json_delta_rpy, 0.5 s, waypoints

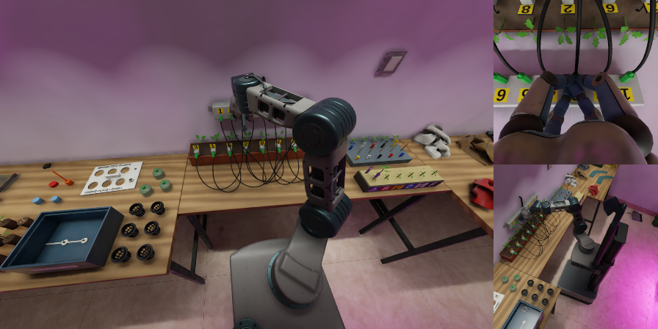R 681 81 291, 64 -3 -77, 58 67 45, 0, tips 0 -14 159, 13 0 159, 0 -4 151, -11 0 158. Base. Head -8 50. Camera 16 152 724, 64 -9 -77, -14 -99 0

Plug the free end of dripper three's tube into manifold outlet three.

{"arm": {"position": {"x": -7.6, "y": -0.6, "z": 8.3}, "rotation": {"roll": -0.2, "pitch": -0.5, "yaw": -0.4}, "grip": 0.33, "thumb": {"thumb_x": 0.0, "thumb_y": -21.4, "thumb_z": -1.3}, "index": {"index_x": 22.2, "index_y": 0.0, "index_z": -1.6}, "middle": {"middle_x": 0.0, "middle_y": 40.8, "middle_z": 7.0}, "ring": {"ring_x": -30.8, "ring_y": 0.0, "ring_z": 0.0}}, "base": {"forward": -0.1, "left": 0.0, "turn_left": 0.0}}
